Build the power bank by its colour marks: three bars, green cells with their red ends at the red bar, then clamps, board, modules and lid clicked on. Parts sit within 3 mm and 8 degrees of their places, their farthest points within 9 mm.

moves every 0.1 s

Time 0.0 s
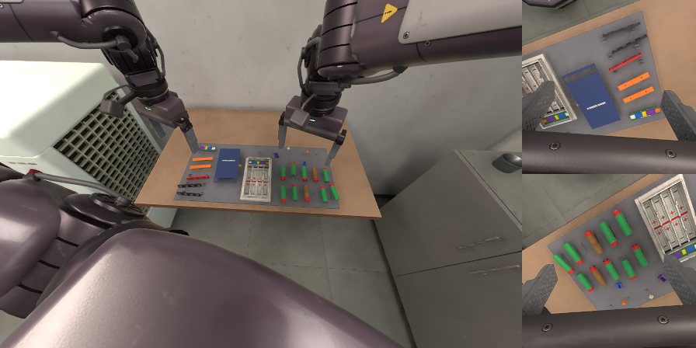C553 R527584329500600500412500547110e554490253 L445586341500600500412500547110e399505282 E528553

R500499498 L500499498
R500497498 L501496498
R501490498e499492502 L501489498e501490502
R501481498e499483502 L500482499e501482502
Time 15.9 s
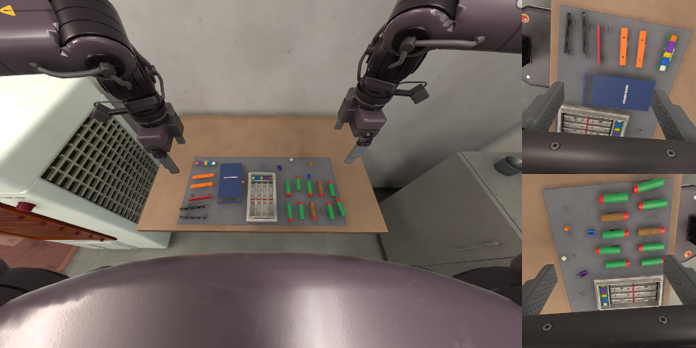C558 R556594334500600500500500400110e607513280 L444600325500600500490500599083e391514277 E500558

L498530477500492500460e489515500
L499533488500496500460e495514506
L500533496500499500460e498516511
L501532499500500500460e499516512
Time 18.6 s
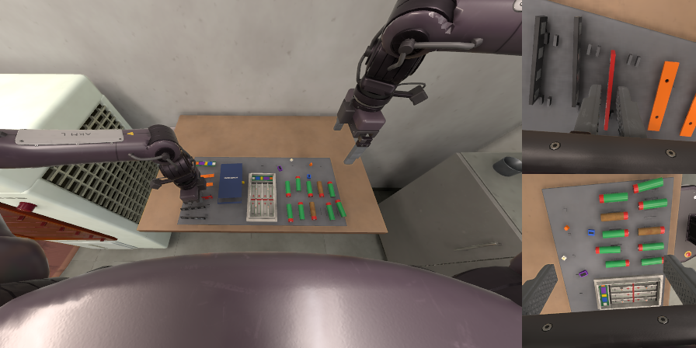C558 R556595334500600500500500400110e607513280 L444655321501600501484500599016e388549289 E500558

L500499499500500500484
hold
hold
hold
hold
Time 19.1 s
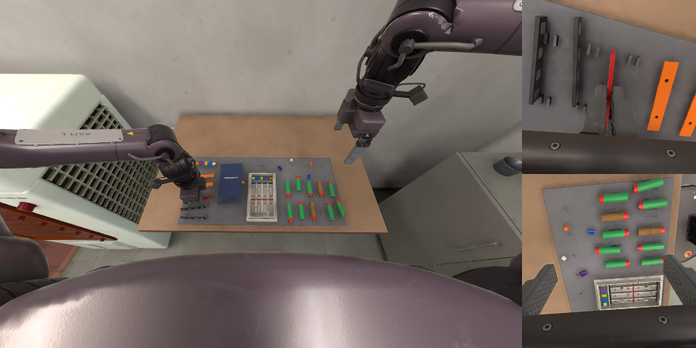C558 R556595334500600500500500400110e607513280 L444655321501600500484500599004e387549289 E500558

hold
hold
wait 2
L500494499
L501487499
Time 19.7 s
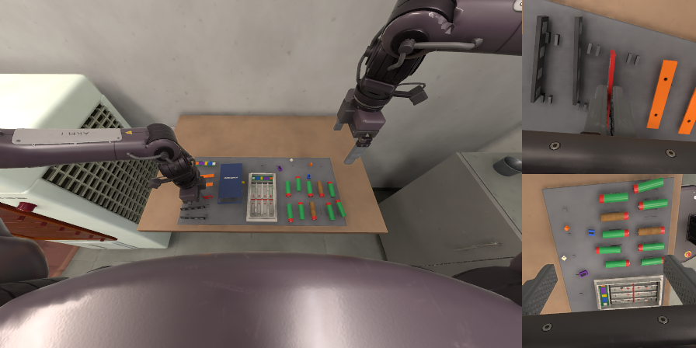C558 R556595334500600500500500400110e607513280 L444653320501600501484500599004e387548289 E500558

L502480499
L505477499
L515484499500502500500
L527492499500503500500
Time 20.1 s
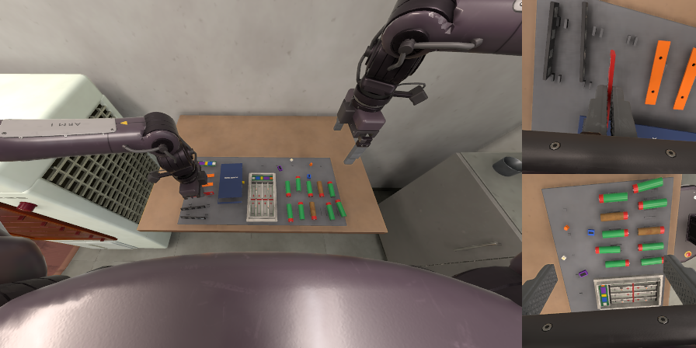C558 R556595334500600500500500400110e607513280 L449646321501600501486499599004e388545289 E500558

L538497499500503499500e525497525
L545499499500504498500e532498528
L549500499500504498500
L550500498500504498500
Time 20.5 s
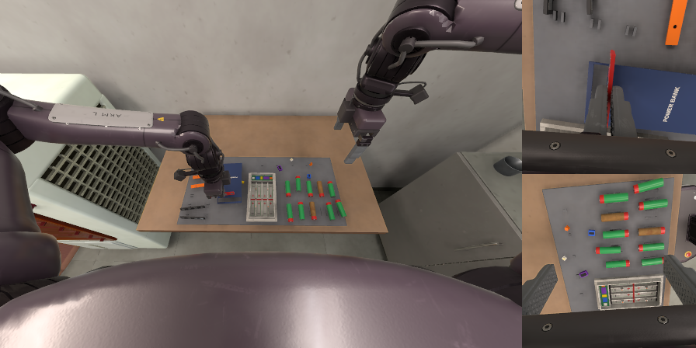C558 R556594334500600500500500400110e606513280 L469645321503600500491500600004e400544300 E500558

L550499498500504498500
L549499498500504498500
L547499498500504498500e542502518
L545499498501504498500
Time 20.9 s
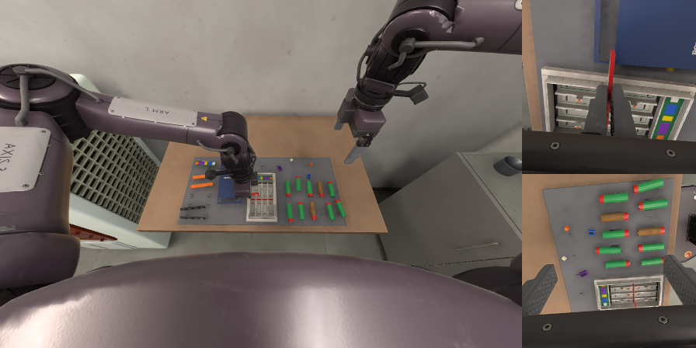C558 R556595334500600500500500400110e606513280 L491645320505600500498500600004e418546310 E500558

L538499499501503499500
L529501499500502499500
L517503499
L507505499500501499500
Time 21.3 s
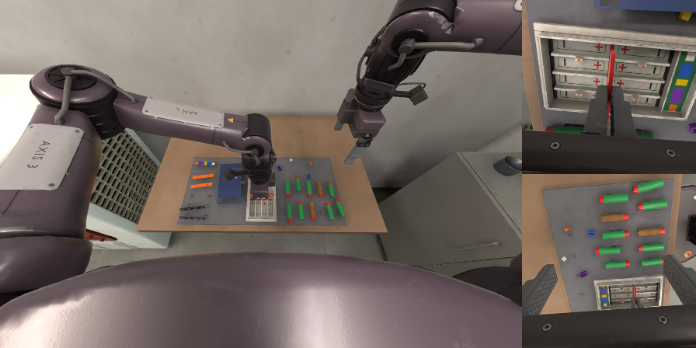C558 R556595334500600500500500400110e606513280 L502646320506600500500500600004e429548314 E500558

hold
L499501499
hold
hold
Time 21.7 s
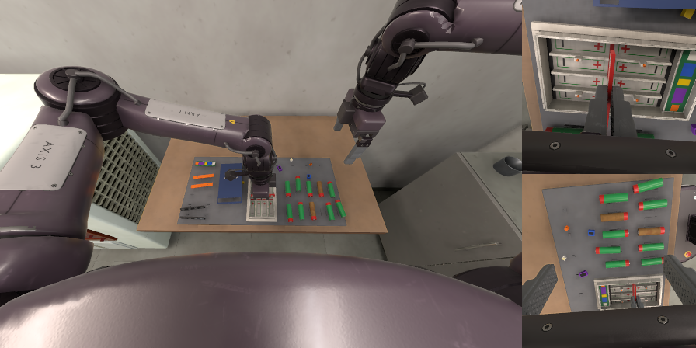C558 R556595334500600500500500400110e606513280 L502647320507600500501500600004e430549314 E500558

L498501499
L497504498
L497504498
L497502499501500500500
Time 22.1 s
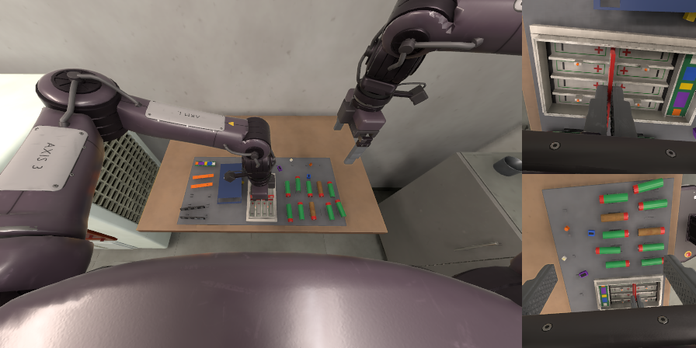C558 R556595334500600500500500400110e606513280 L502649320507600500501500600004e430550314 E500558

L496501499
L495500499
L497500499500500502500
L498500499500500505500
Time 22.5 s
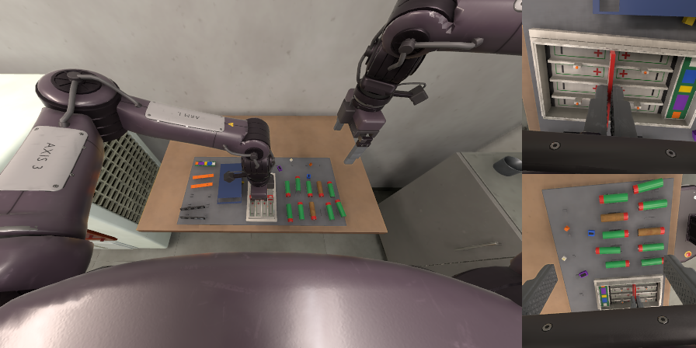C558 R556595334500600500500500400110e606513280 L501649320505600500501499600004e430550314 E500558

L498501499500500507500
L498502499500500506500
L498504499500500502500
L499505499500500499500
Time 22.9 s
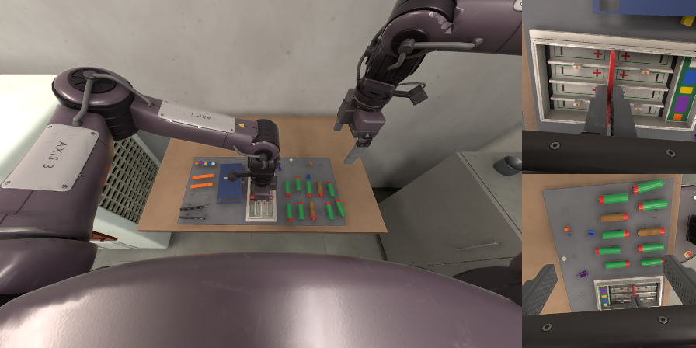C558 R556595334500600500500500400110e606513280 L501650320499600500501500600004e435550315 E500558

hold
hold
hold
hold
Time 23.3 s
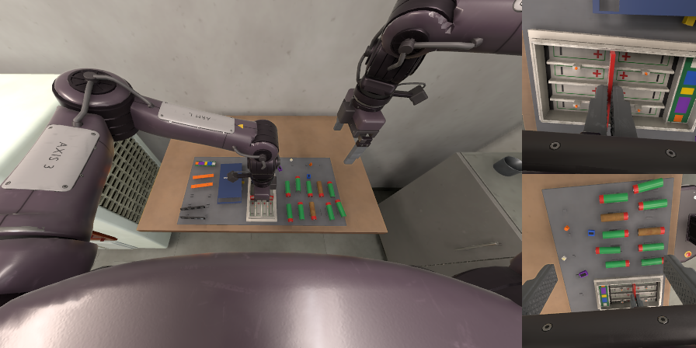C558 R556595334500600500500500400110e606513280 L501650320500600500501500600004e435550315 E500558

L499504499
L499506499
L500505500
L500503502
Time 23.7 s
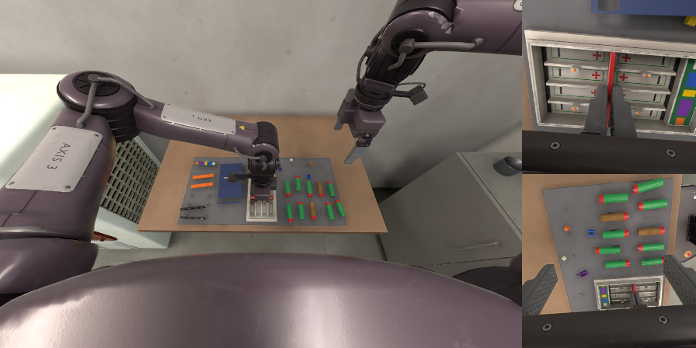C558 R556595334500600500500500400110e606513280 L501652320500600500501500600004e435551315 E500558

L499501503
L499501504
L499503502
L499506500
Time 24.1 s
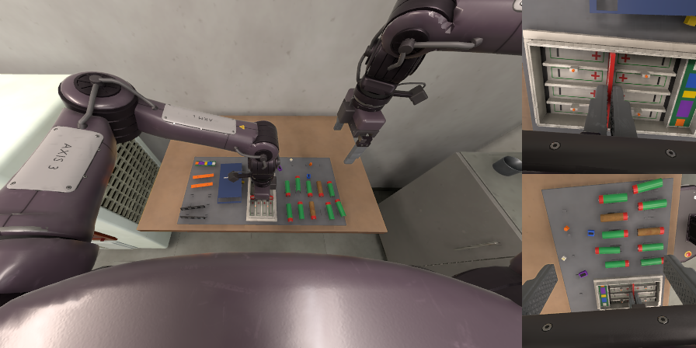C558 R556595334500600500500500400110e606513281 L501653321500600500501500600004e435551315 E500558

L499508499e501502501
L500508498e503501501
hold
hold
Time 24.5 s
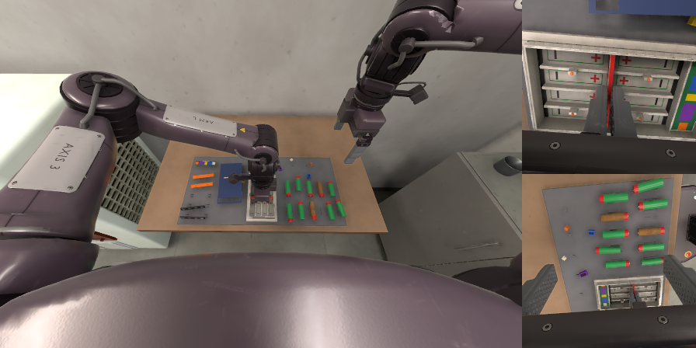C558 R556594334500600500500500400110e606513280 L501654321500600500501500600004e436551315 E500558

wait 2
L499501499
L499500499500500500510
L499500499500500500506
hold
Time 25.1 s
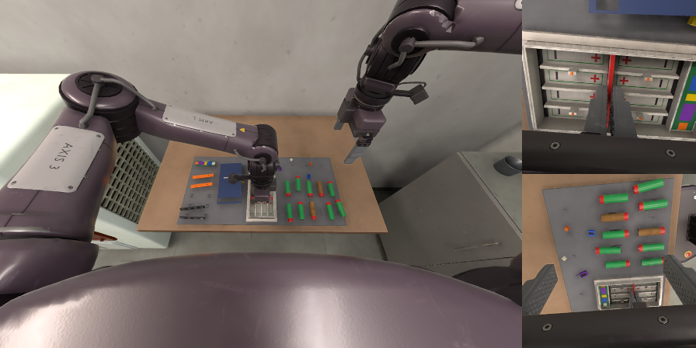C558 R556594334500600500500500400110e606513280 L501654320500600500501500600004e435551315 E500558

hold
L499499498
hold
hold
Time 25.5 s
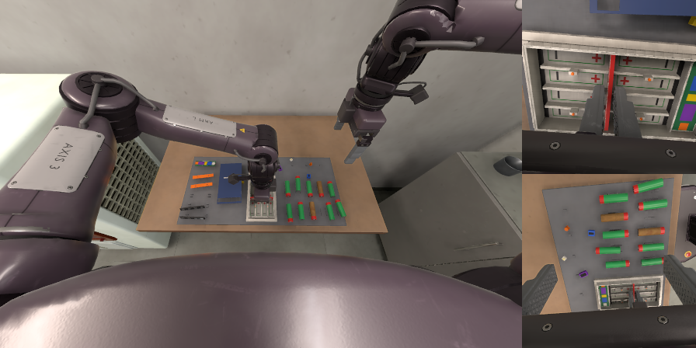C558 R556594334500600500500500400110e606513280 L501654320500600500501500600009e436551315 E500558

hold
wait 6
L499493500
L498486500500500500507
L497483499
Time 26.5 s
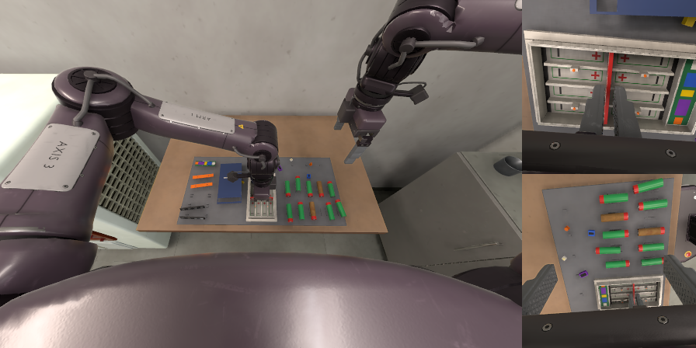C558 R556594334500600500500500400110e606513280 L501650320500600500501500600009e435550314 E500558

L495483498
L485489496500499500500
L473495495500498500500
L461498494500498500500
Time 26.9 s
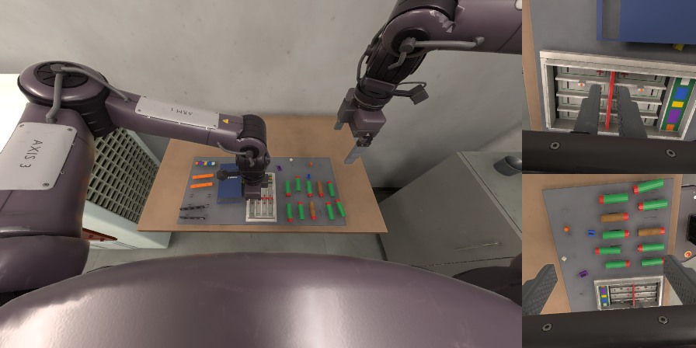C558 R556594334500600500500500400110e606513280 L492646319500600500499500600016e427547313 E500558

L451499493500498500500e455495486
L446500492500497500500e451494481
L446499491500497500500e453496477
L447500492500497500500e455497473
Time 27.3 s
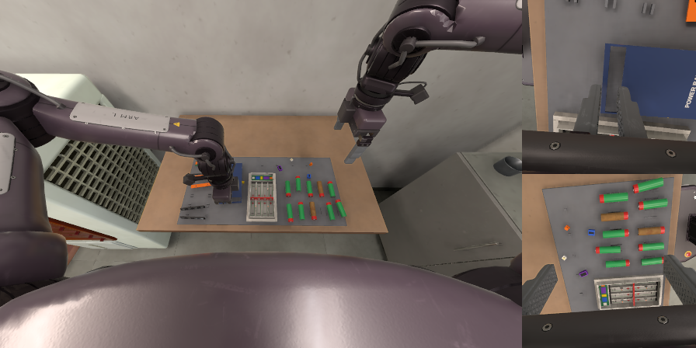C558 R556594334500600500500500400110e607513280 L469646316500600501495500600016e407545305 E500558

L447500492500497500500e455498468
L448500492500497500500
L450500492500497500500
L456501493500498501500
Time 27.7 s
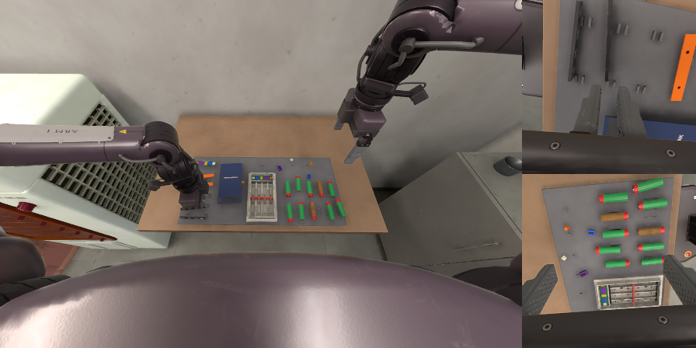C558 R556594334500600500500500400110e607513280 L447646313501600500490500600016e387545288 E500558

L464502494500498501500
L478506496
L490509498
L497506500
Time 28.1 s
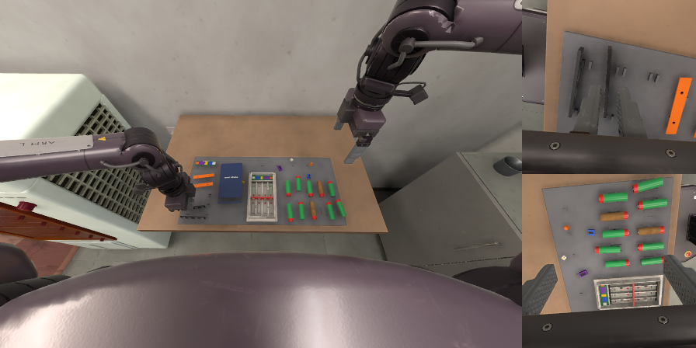C558 R556594334500600500500500400110e607513280 L438649312500600500489500599016e381547279 E500558

hold
hold
hold
hold
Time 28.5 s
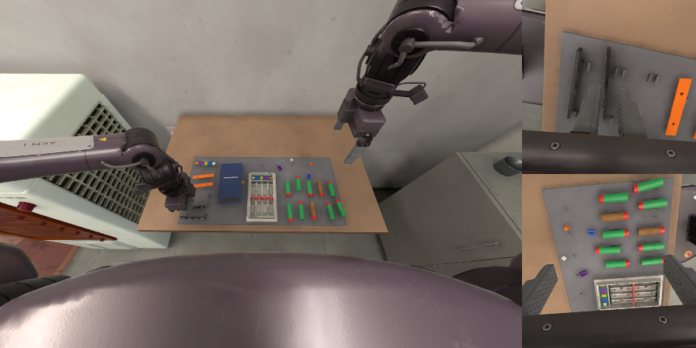C558 R556594334500600500500500400110e607513280 L438649312500600500489500599016e381547279 E500558

hold
L502499499
hold
hold
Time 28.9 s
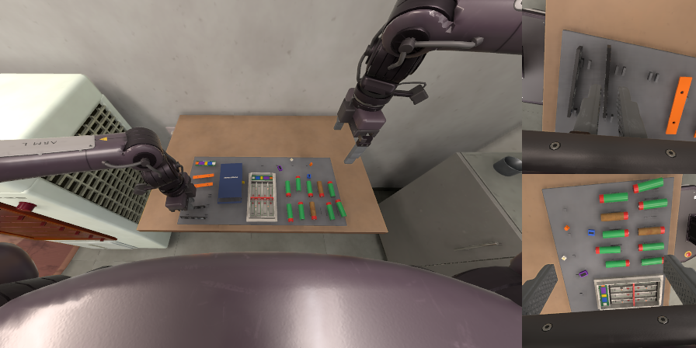C558 R556594334500600500500500400110e607513280 L439649312500600500489500599016e381547280 E500558

hold
L500505498500499500500
L500511497
L500511498500499500500
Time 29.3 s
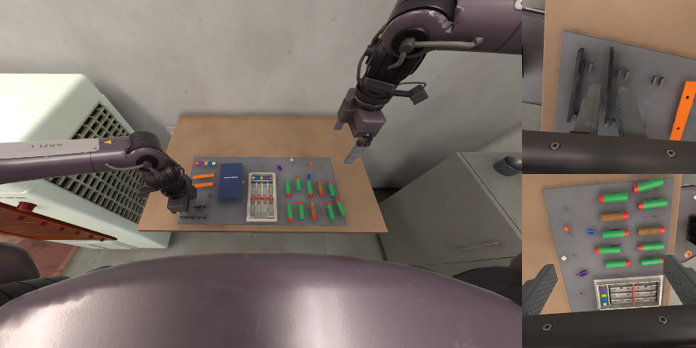C558 R556594334500600500500500400110e607513280 L439652311500600500488500599016e381548280 E500558

L500508499500499500500e500508501
L500504498
hold
hold
L500499499500500500484
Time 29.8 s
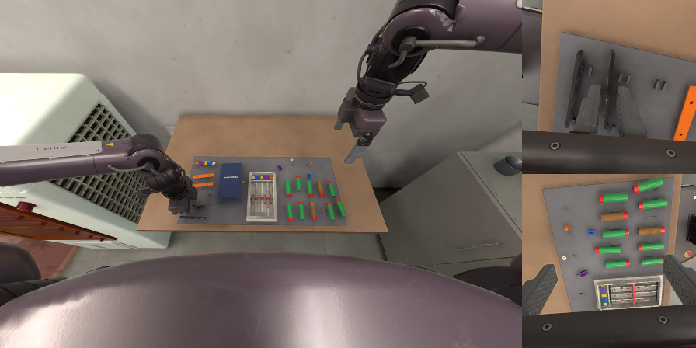C558 R556594334500600500500500400110e607513280 L439654311500600500487500599016e381550280 E500558

hold
hold
hold
hold
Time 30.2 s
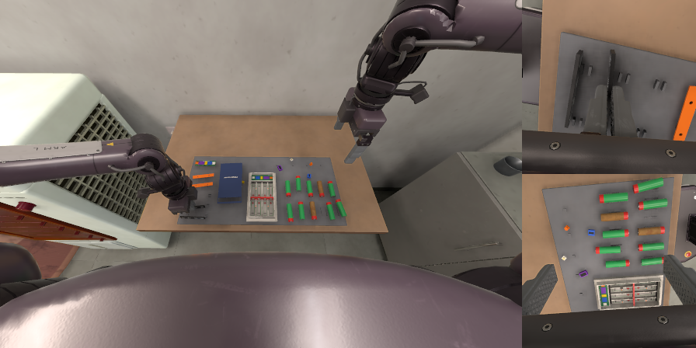C558 R556594334500600500500500400110e607513280 L439654311500600500487500599004e381550280 E500558

hold
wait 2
L500493499
L501486499
L502480500
